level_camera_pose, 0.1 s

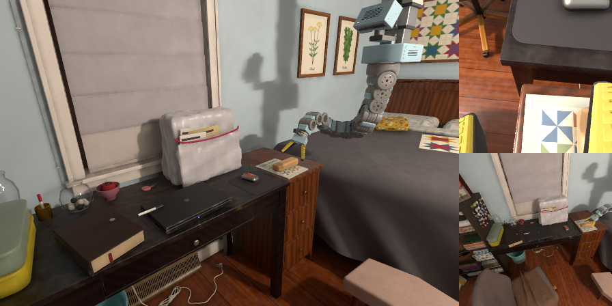R 350 495 1340, -48 76 -43, -81 -20 55, 92. Base. Camera 596, -1 32 95, 100 3 0
R588624585452576457419480555092 B500500500

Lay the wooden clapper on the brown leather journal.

R590626598451576458425486564092
